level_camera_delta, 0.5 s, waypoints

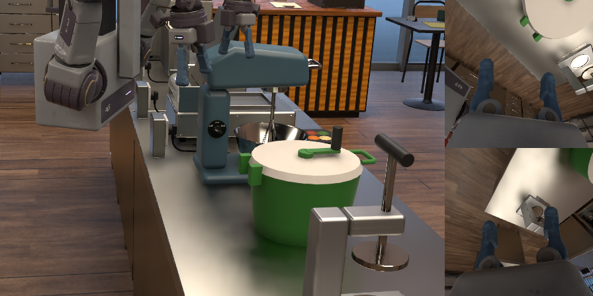R -38 303 1355, 14 99 4, 47 -10 88, 72. L 50 333 1747, 0 100 -9, 71 -6 -70, 72. Base. Camera 779, 2 31 95, 100 -5 0

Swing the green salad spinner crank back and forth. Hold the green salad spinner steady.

R500500500500500500500 L500500500500500500500 B512508359
